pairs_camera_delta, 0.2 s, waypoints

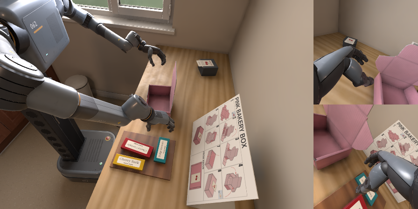R 9 105 772, -5 66 75, 96 -18 22, 78, tips 17 -1 124, 28 94 125, 6 94 125, -17 94 121. L 11 -260 1023, 31 95 -7, -91 28 -30, 55, tips 16 -11 124, 27 -83 125, 6 -83 125, -16 -83 121. Base. Camera 1605, 3 -67 -74

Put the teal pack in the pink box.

R: position x=+16 y=+25 z=-17 rotation rx=-1.3 ry=+11.2 rz=+12.2 thumb thumb_x=+0 thumb_y=+0 thumb_z=+0 index index_x=+0 index_y=+0 index_z=+0 middle middle_x=+0 middle_y=+0 middle_z=+0 ring ring_x=+0 ring_y=+1 ring_z=+0 | L: position x=+1 y=+0 z=+0 rotation rx=+0.0 ry=+0.4 rz=+0.2 grip=-1 thumb thumb_x=+0 thumb_y=+0 thumb_z=+0 index index_x=+0 index_y=+0 index_z=+0 middle middle_x=+0 middle_y=+0 middle_z=+0 ring ring_x=+0 ring_y=+0 ring_z=+0 | base forward=+0 left=+0 turn_left=+0.0
